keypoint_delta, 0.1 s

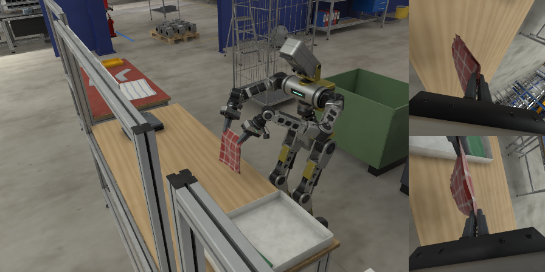R 64 874 1524, -32 77 -55, -73 -57 -38, 4. L 131 874 1396, -64 77 5, -73 -58 -38, 5. Base. Camera 1977, -3 51 86, 100 6 0

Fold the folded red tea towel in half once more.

R500505500497497498503503502 L500504500503503502497497498 B500500500
